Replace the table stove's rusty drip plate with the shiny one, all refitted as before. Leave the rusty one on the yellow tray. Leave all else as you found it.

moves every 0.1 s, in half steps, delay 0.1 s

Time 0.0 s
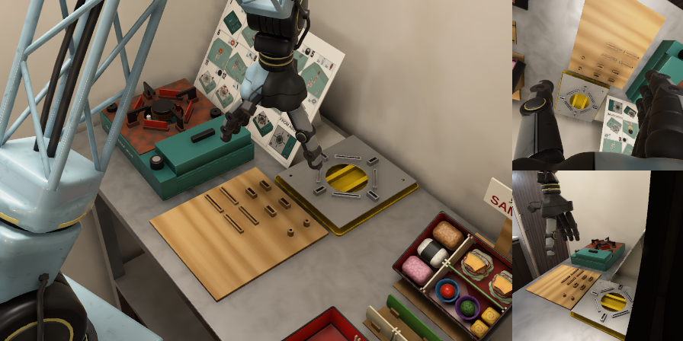C541 R512679476500600500416501555152t500408676i530590678m500590678r470590678e480533396

hold
Ri500503499r500503499
Ri500513494r500513494
Ri500520490r500520490
Ri500528483r500528483
Ri500522485r500522485
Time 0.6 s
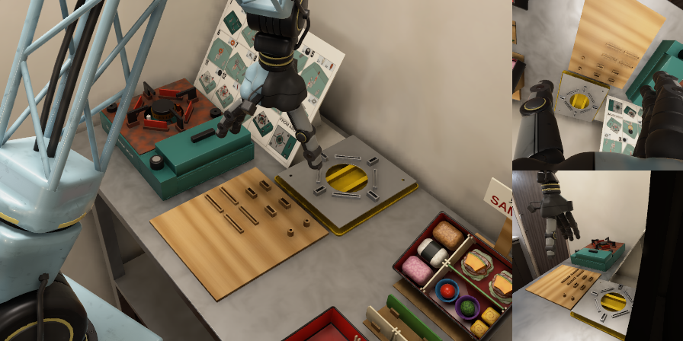C541 R512679476500600500416501555152t500408676i530606671m500590678r470606671e480533396

Ri500512491r500512491
Ri500506495r500506495
Ri500503497r500503497
hold
R494500513500496500500t500504500m500497500
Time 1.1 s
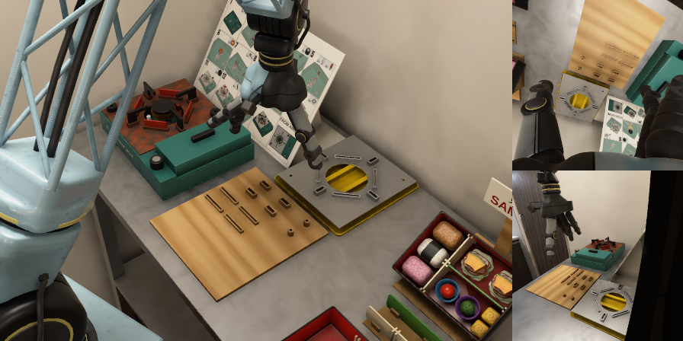C541 R512679476500600500416501555152t500407676i530623658m500590678r470623658e480533396

R483500536500488502500t500507500m500493500
R469500562499480504500t500510500m500490500
R460502583499474506500t500510500m500490500
R455500593499472506500t500510499m500490499
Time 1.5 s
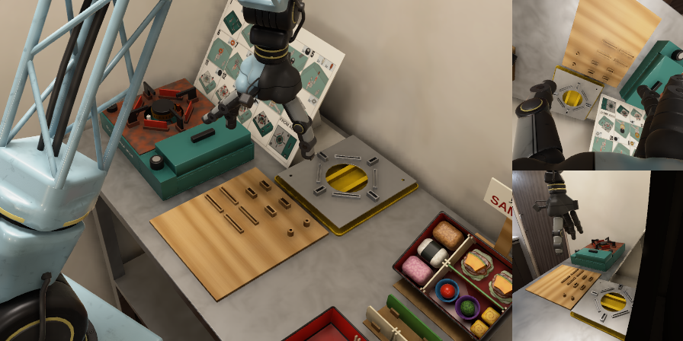C541 R509679484499600499412499548145t500414676i530621660m500583679r470621660e481535400

R452500598499470506500t500508499m500490499
R452500598499470506500t500507500m500490500
R452502600499470506500t500506500m500490500
R452502600499468506500t500507500m500489500
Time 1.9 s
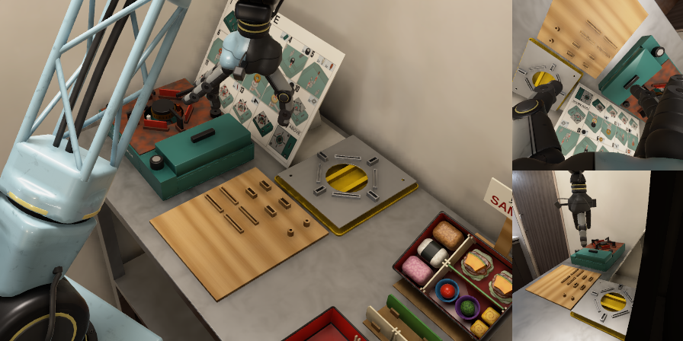C541 R499679505495600497404496527122t500425676i530621660m500570678r470621660e486544413

R452500598501468506500t500508500m500488500
R454500599501470506500t500508500m500488500
R452500598501470506500t500508500m500488500
R452504598499468504500t500508500m500489500
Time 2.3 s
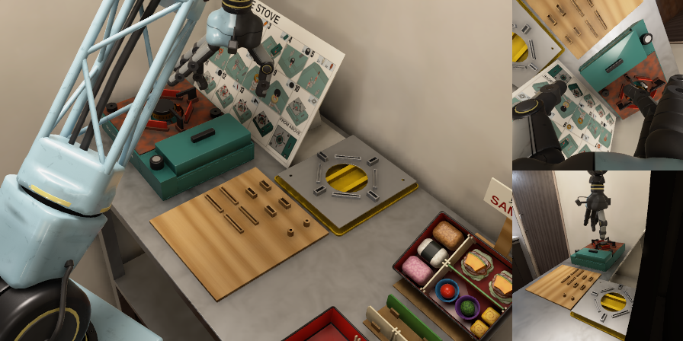C541 R489679527491599495400491504100t500433676i530621660m500556678r470621660e488556428

R452508598499468504500t500509500m500489500
R464538574501476504500t500509499m500489500
R483578538t500510500m500488500
R496594512t500509500m500488500
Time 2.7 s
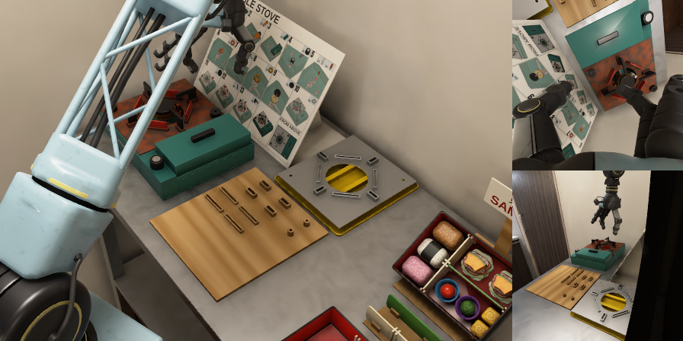C541 R479682547489599491403487482078t500442676i530621660m500543678r470621660e486572445

R500586500t500510500m500489500
R501558496t500511500m500495500
R501524496t500512500m500496500
R502504498t500512500
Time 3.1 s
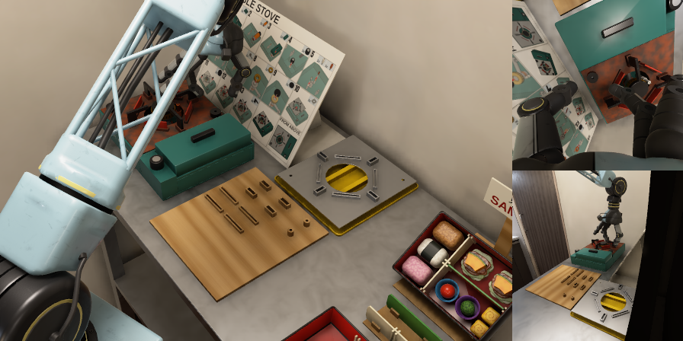C541 R478700548489599491403487481054t500453676i530621660m500530678r470621660e487581450

Rt500512500
Rt500505499i500503497m500492498r500503497
Rt500518494i500500499m500471489r500500499
Rt500502500i500504497m500501501r500504497
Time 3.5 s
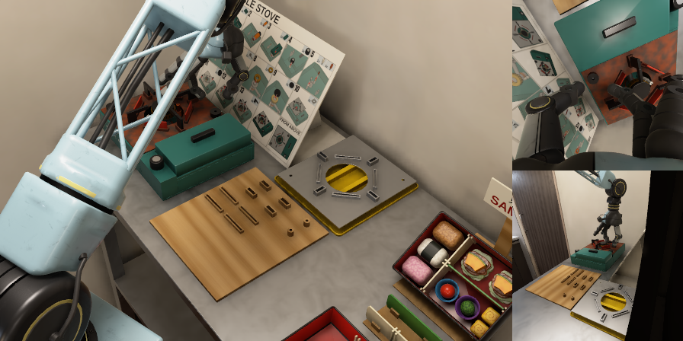C541 R479701548489599492403487481039t500465676i530621660m500527678r470621660e488581450

Rt500501500m500505501
Rt500497502i500503497m500516505r500503497
Ri500504496r500505496
Rt500500501i500504496
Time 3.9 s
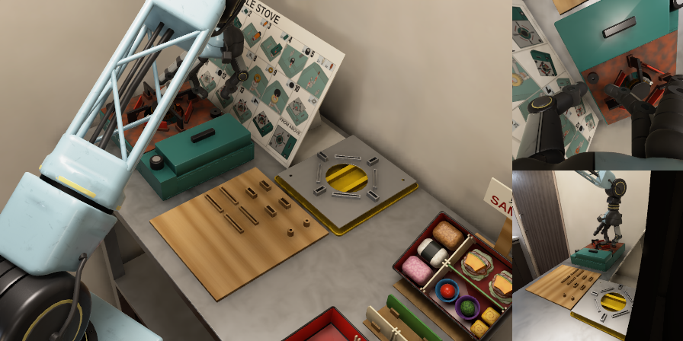C541 R479700548489599492403487481032t500469675i530620661m500525677r470620661e488581450

Ri500503497r500505496
Ri500503497r500504497
Rr500502498
Ri500503497
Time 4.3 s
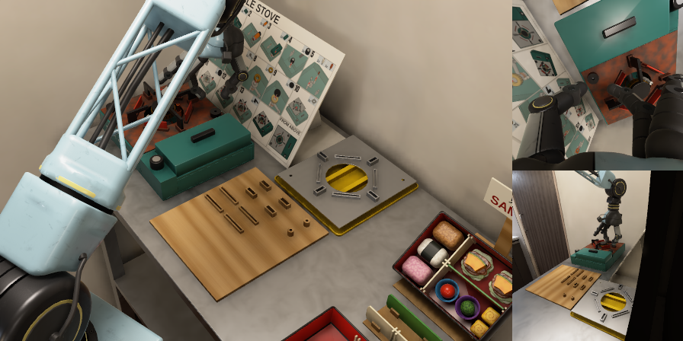C541 R479700548489599492403487481035t500469676i530619662m500527678r470624657e488581450

Ri500506494
hold
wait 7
R500506500
R500518500
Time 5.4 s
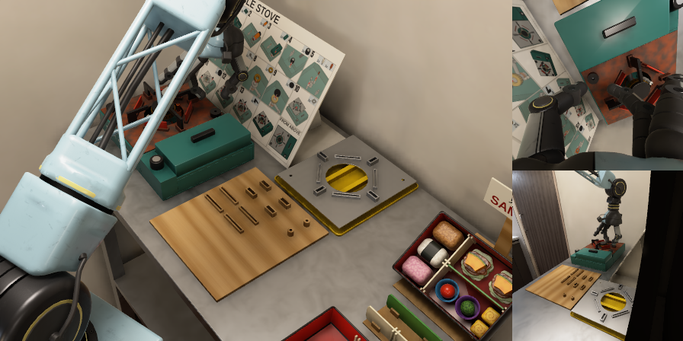C541 R479700548489599492403487481035t500470676i530619662m500528678r470623659e488581450

R500524500
R500522498
R500512498
R500504500
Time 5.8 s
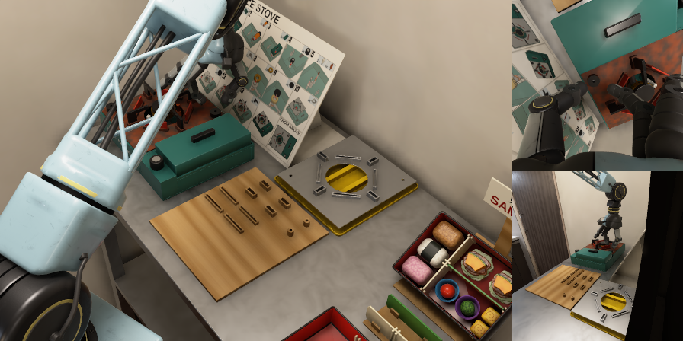C541 R479705548489599492403487481035t500470676i530619662m500528678r470623659e488583451

hold
hold
R500502500
R504518501
R506534501
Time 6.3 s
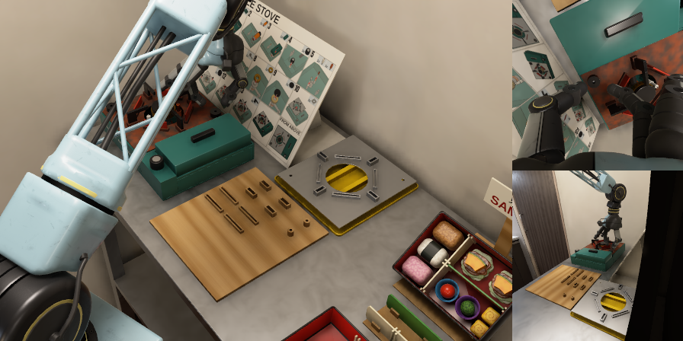C541 R478706548489599492403487481035t500470676i530619662m500528678r470623659e488583451

R506538501
R502528500
R500514500
hold
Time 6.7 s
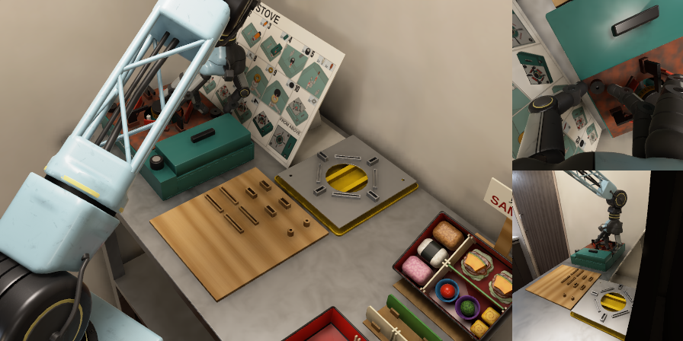C541 R480713548489599492403487481035t500470676i530619662m500528678r470623659e489587453

hold
Rt500502500m500499500r500502498
Rt500505500m500495500
hold
Rt500505500m500495500
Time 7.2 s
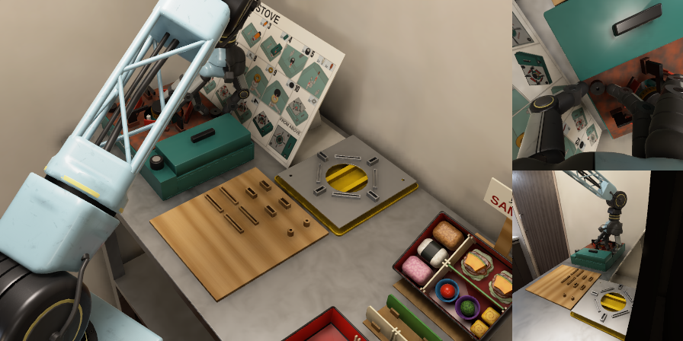C541 R479713548489599492403487481028t500473676i530619662m500524678r470622659e489588453

Rt500502499m500498499
Rt500504499i500504497m500494498r500500499
Rt500507497i500499500m500490496r500496503
Rt500509497i500495504m500488496r500493506
R500500500500502500500i500492506r500494505
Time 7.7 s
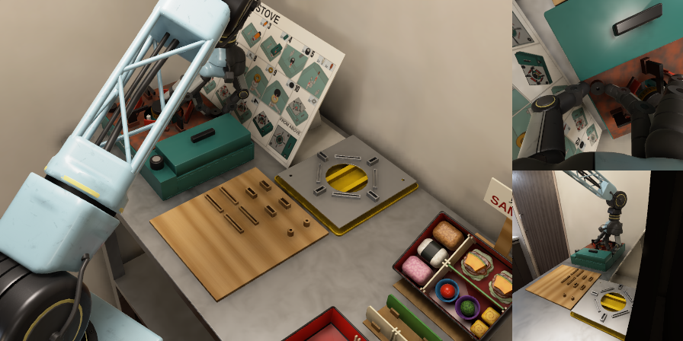C541 R480713548489599492403488481025t500474676i530620661m500522677r470618663e489588453

Ri500492506r500495503
Ri500492505r500495503
R498498500500500500500i500492505r500497502
Ri500492505
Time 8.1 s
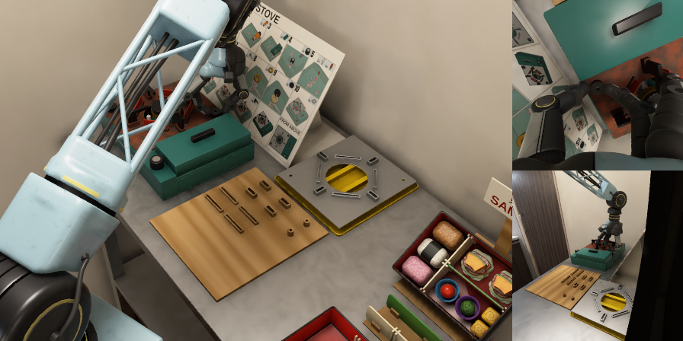C541 R480713549489599492402488482025t500474676i530612667m500521677r470608670e489588453

R500500498t500509497i500492505
Ri500492505r500501499
Ri500492505
Ri500492505
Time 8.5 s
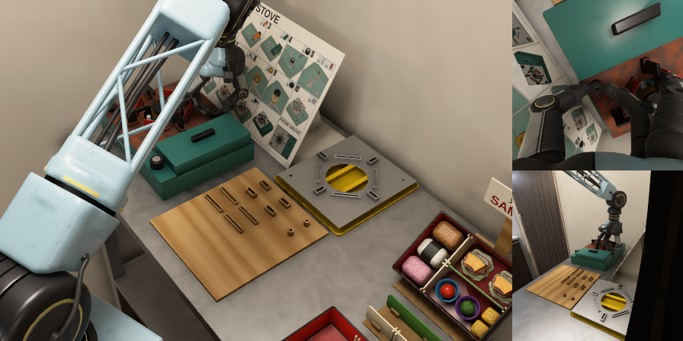C541 R479713549489599492403487481024t500473676i530610668m500520677r470606671e489587453

Ri500492505
Rr500502499
Ri500492505
hold
hold
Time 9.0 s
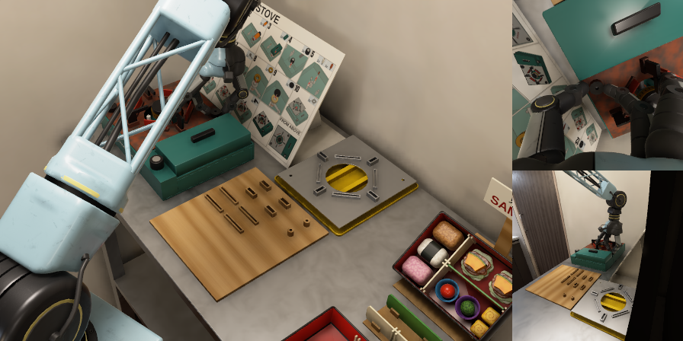C541 R479713549489599492403487481024t500472676i530610668m500520677r470607671e489587453

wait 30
R500502498t500510497m500490496
R497502495
R493500493t500511497
R491502491
R490502486i500492505m500491497
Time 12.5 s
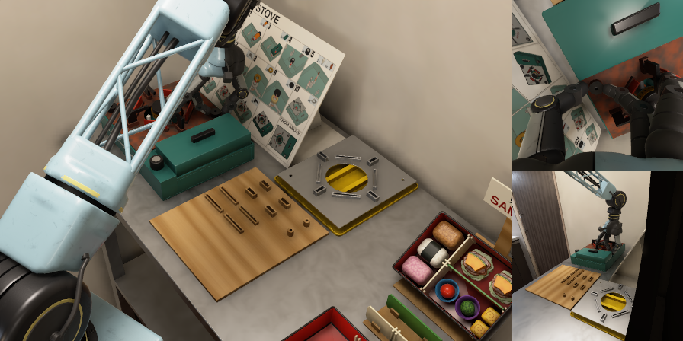C541 R479713548489599493403488481024t500471676i530609669m500518676r470608671e489587453

R486502484
R484502484
R484504486
R484504486
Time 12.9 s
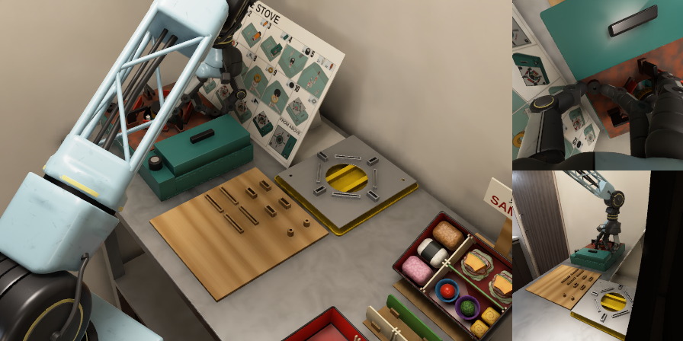C541 R478713547490599493403488481023t500469677i530606671m500515675r470608671e488585452

R482504485
R482504485
R480504485
R480504485
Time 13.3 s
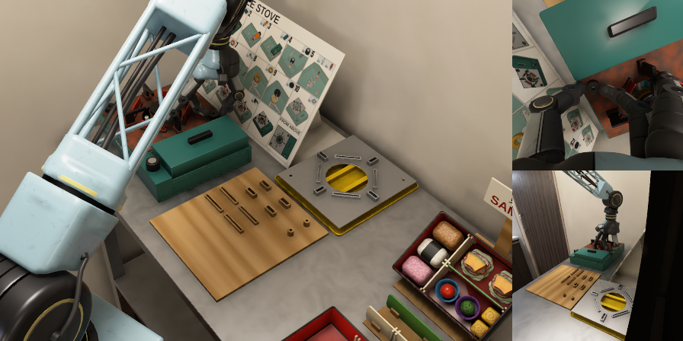C541 R476713546490599493403489481022t500467677i530605672m500513674r470608670e488584452

R478504485
R480504487
hold
hold
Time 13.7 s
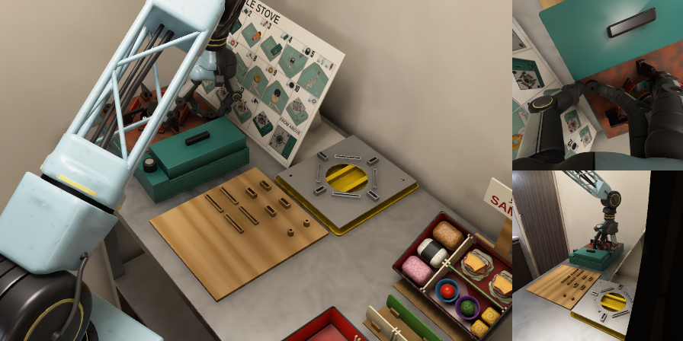C541 R475713545490599493402489481022t500466678i530604673m500511674r470608670e487582451

hold
R489504494
hold
hold
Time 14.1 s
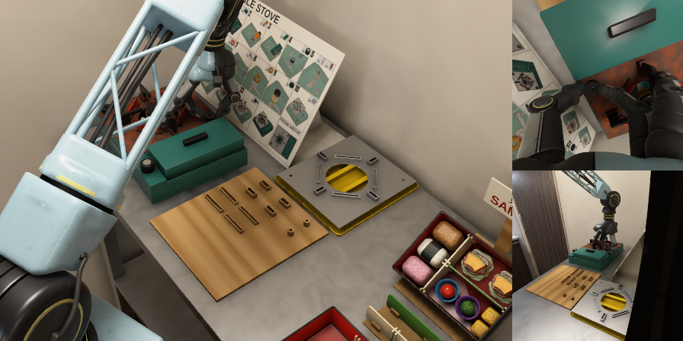C541 R474713544490599493402489481022t500467677i530604673m500511674r470608670e487582451

hold
hold
hold
hold
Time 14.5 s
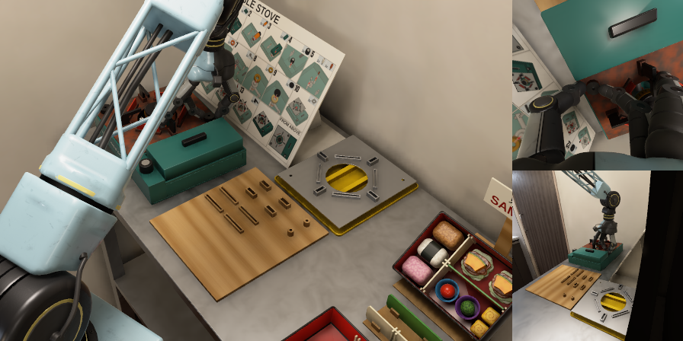C541 R474713544490599493402489481021t500468677i530605672m500512674r470608670e487582451

hold
hold
hold
hold
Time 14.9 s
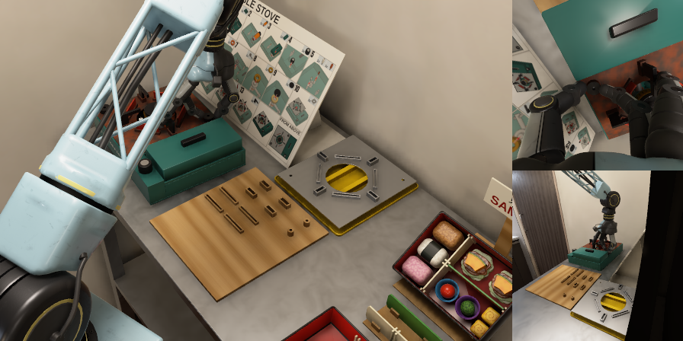C541 R474713544490599493402489481021t500468677i530605672m500513674r470608670e487582451

hold
Ri500496502
hold
hold
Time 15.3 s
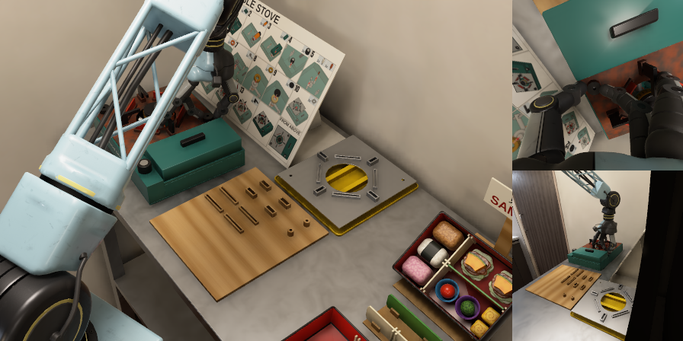C541 R474713543490599492402489481021t500469677i530606671m500514674r470608670e487582451

Ri500494503
hold
hold
R492502497i500493504
R489502494
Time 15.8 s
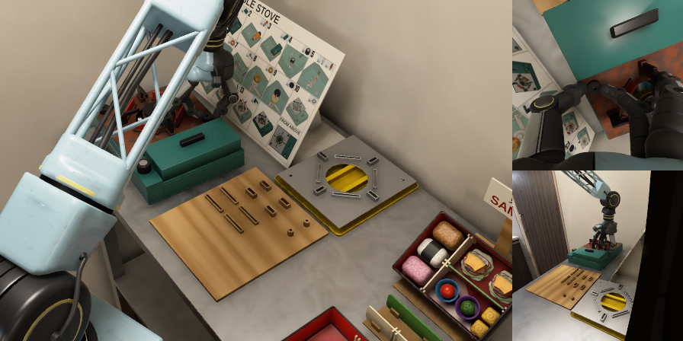C541 R473713543490599492402488481021t500469677i530605671m500514674r470608670e487582451

R487504492
R485504492
R487504492
hold
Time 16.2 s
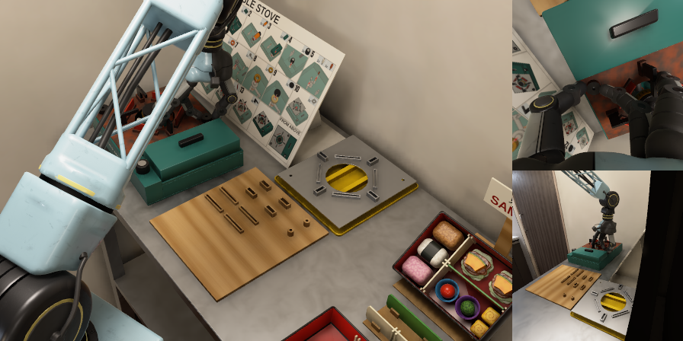C541 R472713543490599493402489481022t500468677i530604672m500513674r470608670e487581451

R496504497500504502500
R502504498500506502500
R506502501498506500500i500494503
R510502503498506500500i500495503m500496499
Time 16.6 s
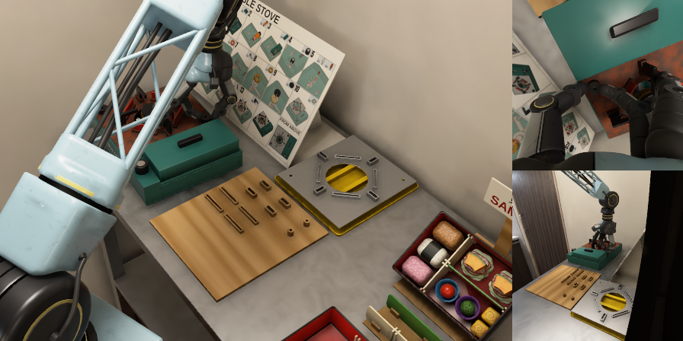C541 R473713543489599493402488483021t500469677i530605671m500514675r470608670e487581451

Rt500510496i500500499m500499500r500504497
Rt500504498i500506496m500506502r500510493
Rt500498500i500512491m500511503r500509493
R502504500t500496501i500512492m500511503r500516487
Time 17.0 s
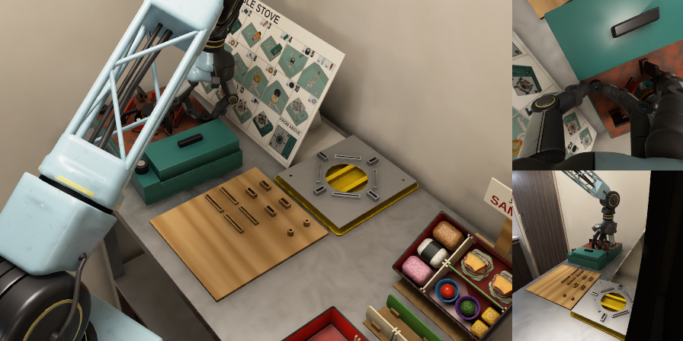C541 R474713543489599493402488485024t500474675i530612666m500521677r470613667e487582451

Rt500496501i500513490m500509502
Rt500495501m500503500r500510491
R500502500t500495501r500503497
Rt500494501i500501499r500501499
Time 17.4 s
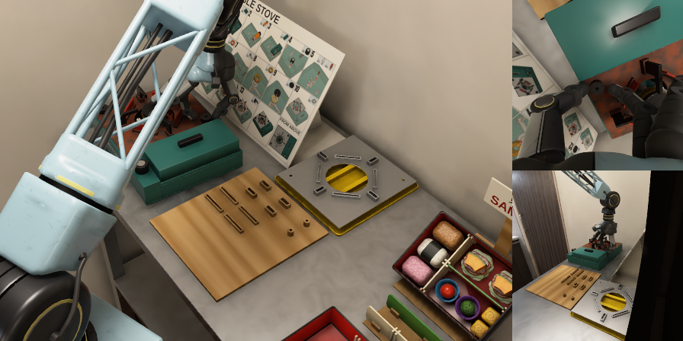C541 R474713543489599493402488485033t500472675i530624657m500528678r470624658e487582451

Rt500498500
Rt500501500
Ri500501499
hold
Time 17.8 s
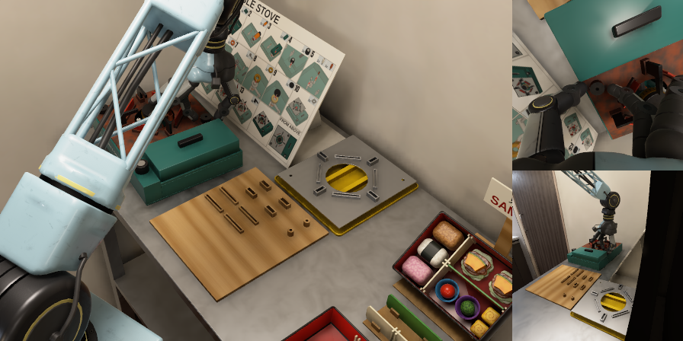C541 R474713543489599493402488485035t500470676i530623658m500528678r470625657e487582451

hold
hold
hold
R500490500t500499500
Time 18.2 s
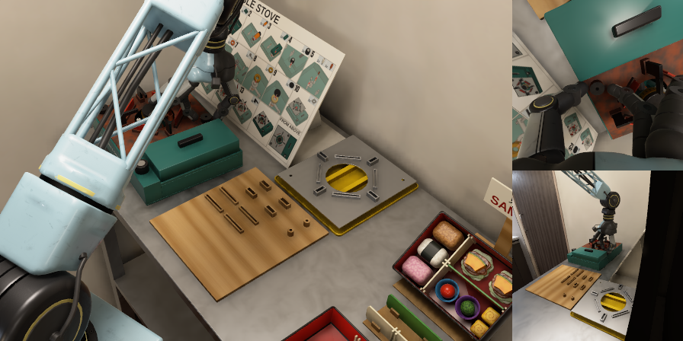C541 R474713543489599493402488485034t500470676i530623658m500528678r470625657e487582451

R500478500
R500466500
R500458500500502500500
R500452500500512500500
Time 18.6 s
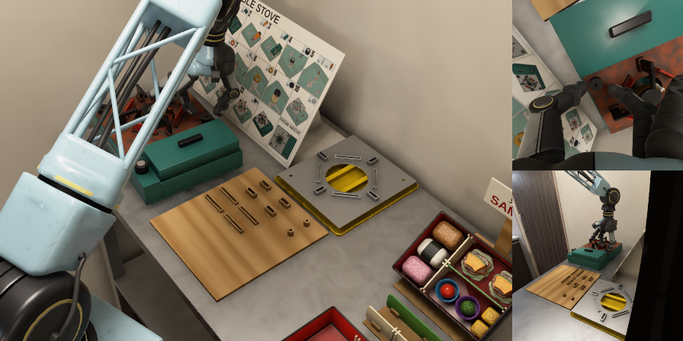C541 R474706543489599493402488486035t500469676i530623658m500528678r470625657e486578449

R500454498500524500500
R500472498498544498500
R500490500498560498500
R500500500498566498500
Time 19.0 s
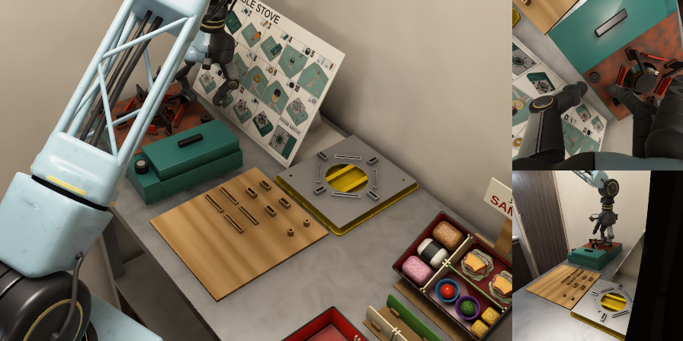C541 R474700543489599495401489511035t500469676i530623658m500528678r470625657e484573447

R502500498499568496500
R501500496499568496500
R498500500501568496500
R500500500500568498500
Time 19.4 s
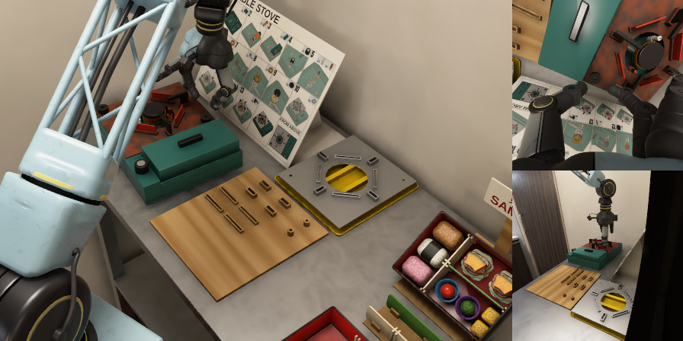C541 R474700543490600500419492559035t500469676i530623658m500528678r470625657e478568446

R500500498498568498500
R500498498499568496500
R498500498499568496500
R498498500498568498500
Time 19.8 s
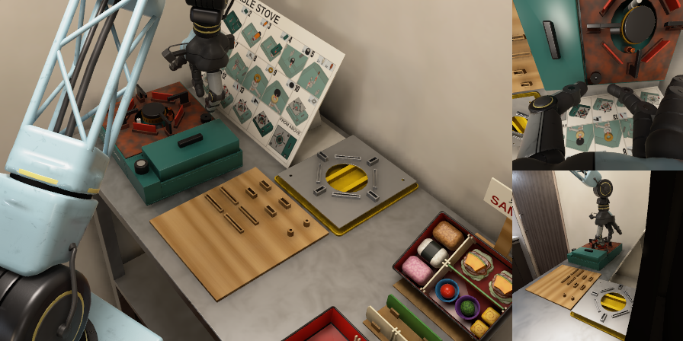C541 R474700543494600504459494591035t500469676i530623658m500528678r470625657e470564446

R500498500498566498500
R500500500498566498500
R498500500498568500500
R498500500496568501500
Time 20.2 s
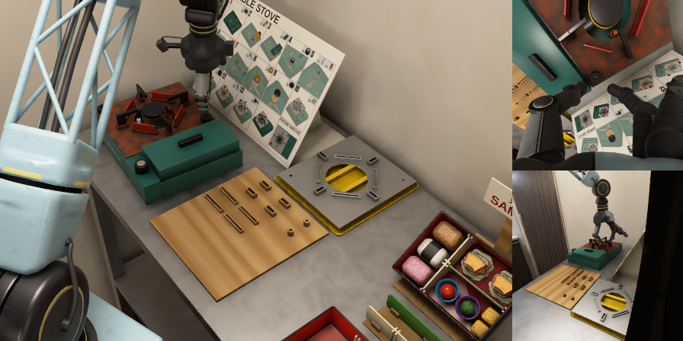C541 R474700543497600505510495599035t500469676i530623658m500528678r470625657e461562448

R500500500496568501500
R500500500496568499500
R500500500496566499500
R500500500496566499500
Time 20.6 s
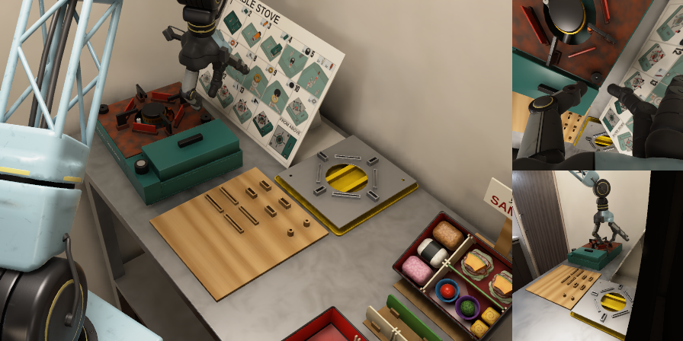C541 R474700543499600503558498581035t500469676i530623658m500528678r470625657e453562450

R500500500496568499500
R500500500498568500500
R500500500498566500500
R500500500496558501500
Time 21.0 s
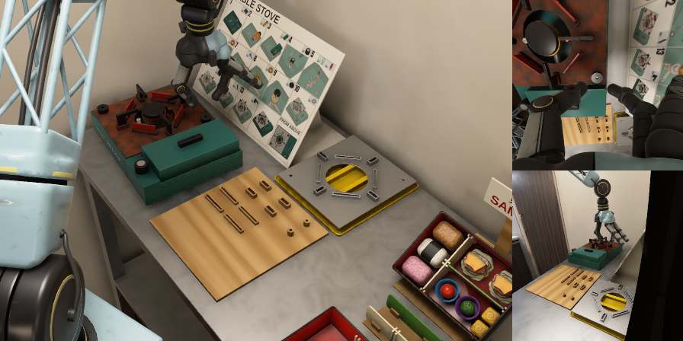C541 R474700543500600502591499542035t500469676i530623658m500528678r470625657e445563452

R500502502498546502500
R500512500500526500500
R500522498
R500524500
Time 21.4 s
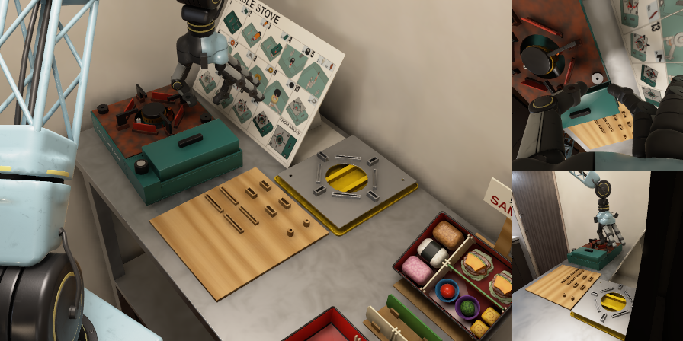C541 R474702543500600500599500514035t500469676i530623658m500528678r470625657e441565454

R500520500
hold
hold
hold
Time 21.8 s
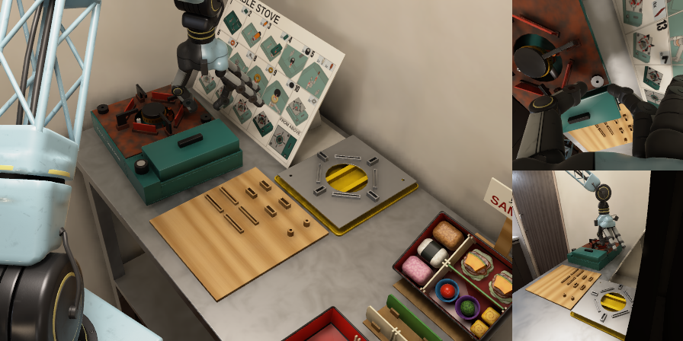C541 R474705543500600500599500515035t500469676i530623658m500528678r470625657e441567455

hold
R500518500498500498500
R500536498496502497500
R500540500
R502530500
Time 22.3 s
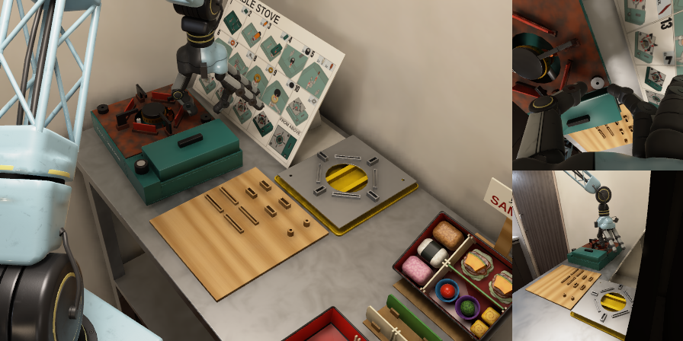C541 R473710543501600498599499514035t500469676i530623658m500528678r470625657e441571458

R502514498
hold
hold
Rt500502500m500499500
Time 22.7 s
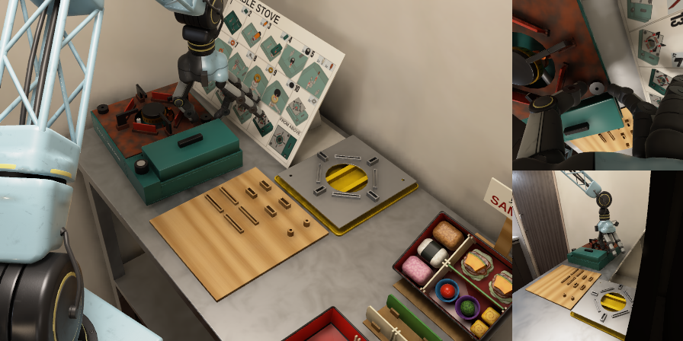C541 R474713543501600499599499514035t500469676i530623658m500528678r470625657e441572459

Rt500506500m500495500
hold
Rt500505500m500495500
Rt500502499m500498499
Rt500504498i500499500m500494498r500497503
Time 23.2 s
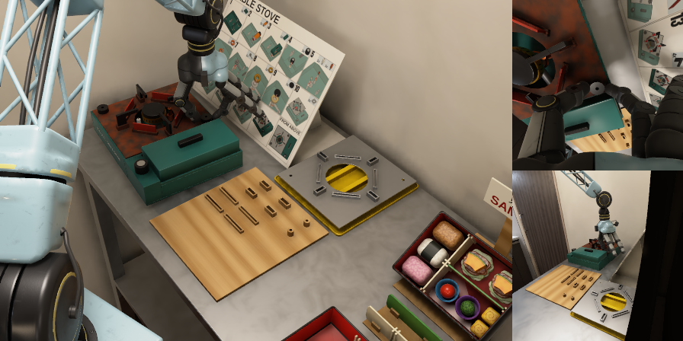C541 R474713543501600499599499514026t500474676i530623658m500523678r470625657e441572459

Rt500507498i500496504m500490497r500493506
Rt500508497i500492506m500489496r500493506
R500498500t500509498i500492506m500489497r500492506
Ri500492506r500492506
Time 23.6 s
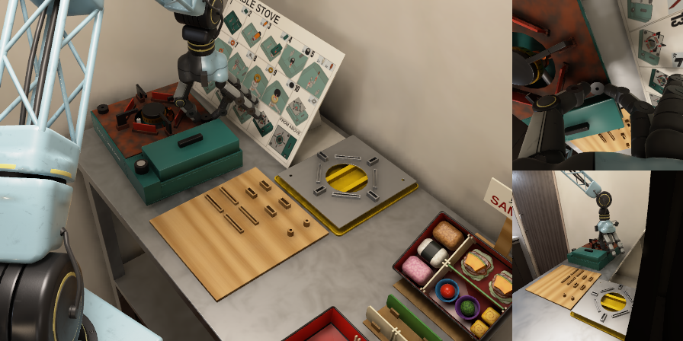C541 R474713543501600499599499514021t500476675i530616664m500521677r470619662e441572459

Ri500492505r500492506
Ri500492505m500489496r500492505
Rt500508497i500494504r500492505
R500500500500478500500i500493504r500492505
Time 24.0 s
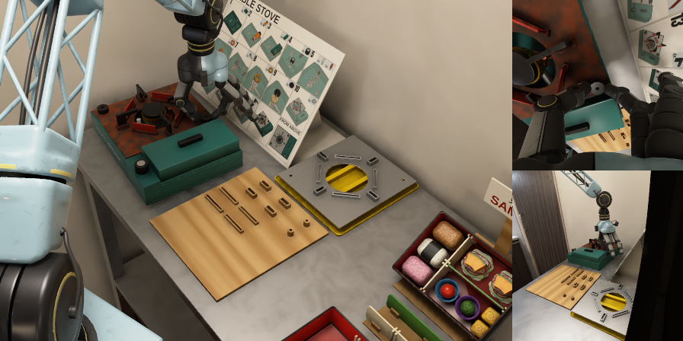C541 R474713543501600499599499514021t500476676i530607670m500521677r470610668e441572459

R500500500500438500500r500492505
R500498500500410502500i500497501
R502498500500402502500i500497501
R500498500500408502500t500505498m500492497r500499500
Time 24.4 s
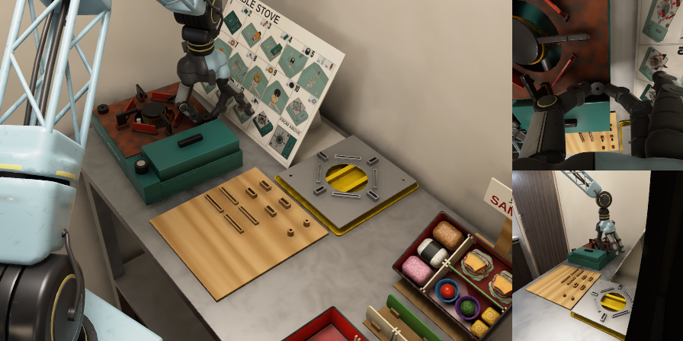C541 R474713543501600499580500559021t500477676i530601674m500521677r470600674e449571457

R500498500500440500500t500502499i500501500m500498499r500501499
R500500500500482500500t500499500m500501500r500502499
R500500500500538500500
R500500500500580500500t500499500m500501500
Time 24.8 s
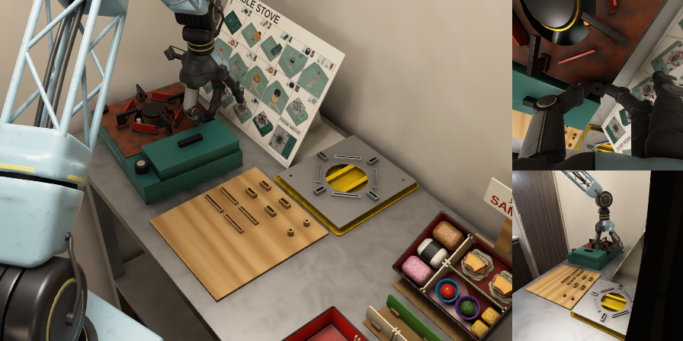C541 R474713543501600499555500584023t500476676i530601674m500522677r470601674e452571456

R500500500500598498500t500499500m500501500
R500500500500598498500i500512492r500511493
R500500500500574500500t500504499i500522485m500495499r500521485
R500500500500538500500t500507498i500513491m500490497r500513491
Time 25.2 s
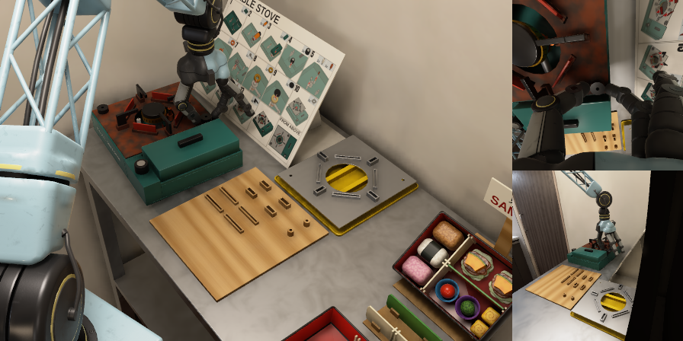C541 R474713543501600498595499532026t500474676i530603673m500524678r470604673e443572458

R502500498500484500500t500509497i500498501m500487496r500499500
R500500498500432500500m500490497r500492506
R500498498500406500500t500508498i500492505m500489497r500492505
R500498498500400502500i500492505r500492505
